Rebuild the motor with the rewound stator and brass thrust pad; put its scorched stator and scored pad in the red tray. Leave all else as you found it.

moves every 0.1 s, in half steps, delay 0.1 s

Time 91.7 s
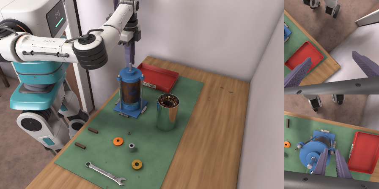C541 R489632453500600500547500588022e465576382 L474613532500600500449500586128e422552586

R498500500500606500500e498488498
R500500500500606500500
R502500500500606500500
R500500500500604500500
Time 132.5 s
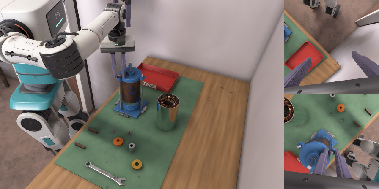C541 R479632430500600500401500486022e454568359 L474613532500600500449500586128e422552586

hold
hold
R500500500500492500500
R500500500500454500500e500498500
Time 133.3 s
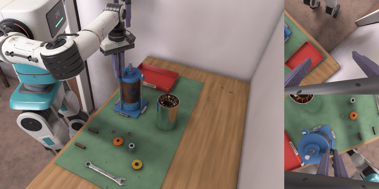C541 R478632430500600500423500436012e454569359 L474613532500600500449500586128e422552586

R500500500500390500500
R500500500500390500500e500506498
R500500500500390500500
R500500500500390500500
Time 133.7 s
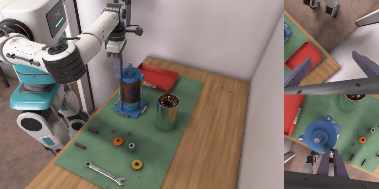C541 R478632430500600500497500400012e454572359 L474613532500600500449500586128e422552586

R500500500500390500500
R500500498500390500500
R500500498498390500500
R500500498498392500500e502500504
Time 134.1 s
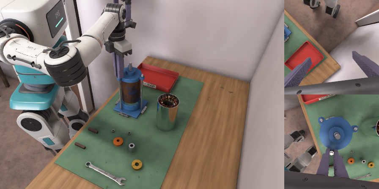C541 R478632430500600500572500431012e455574359 L474613533500600500449500586128e422552586

R500500498500392500500
R500500498500390500500
R500500498498390500500
R502500498498390500500
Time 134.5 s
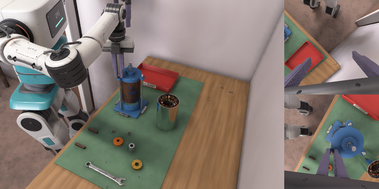C541 R478632430500600500600500507012e455575359 L474613533500600500449500586128e422552586

R502500498498390500500
R502500498498390500500
R502500498500390500500e500502500
R502500498500390500500
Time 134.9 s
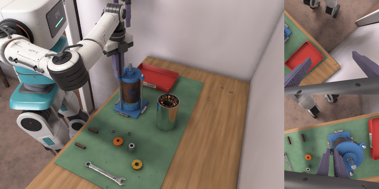C541 R478632430500600500562500579012e455578360 L474613533500600500449500586128e422552586

R502500498498390498500
R502500500498390498500
R502500500500390500500
R502500500500390500500
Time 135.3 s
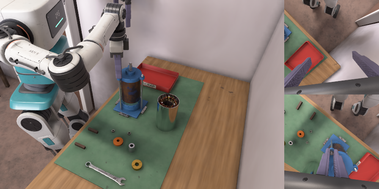C541 R478632430500600500483500599012e456579360 L474613532500600500449500586128e422552586

R502500500500398500510e500498500
R502500500500436500500
hold
hold
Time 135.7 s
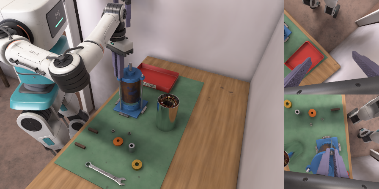C541 R478632430500600500424500565012e456579360 L474613532500600500449500586128e422552586

hold
hold
hold
hold
R500500500500544500500
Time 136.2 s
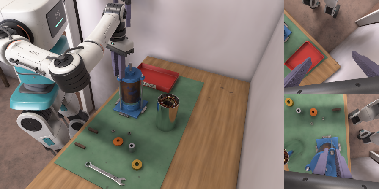C541 R479632430500600500423500564022e456579360 L474613532500600500449500586128e422552586

R500500500500588500500
R500500500500604500500
R500500500500606500500
R500500500500606500500
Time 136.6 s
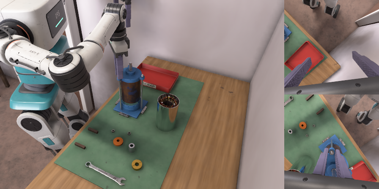C541 R479632430500600500476500597022e456579360 L474613532500600500449500586128e422552586

R500500500500606500500
R500500500500606500500
R500500500500606500500e498488498
R500500500500606500500
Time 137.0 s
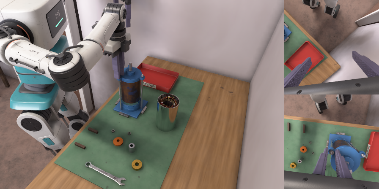C541 R479632430500600500554500584022e456578360 L474613532500600500449500586128e422552586

R500500500500606500500
R500500500500604500500
R500500500500604500500
R500500500500606500500e498488500
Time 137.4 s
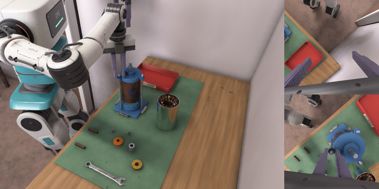C541 R479632430500600500598500520022e455576360 L474613532500600500449500586128e422552586

R500500500500606498500
R500498500500606498500
R498500500502606500500
R500500500502606500500
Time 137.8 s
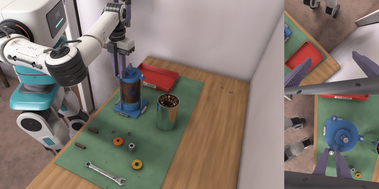C541 R479632430500600500582500443022e455574360 L474613532500600500449500586128e422552586

R500500500500606500500
R500500500500606500500e498486500
R500500500500604500500
R500500500500604500500
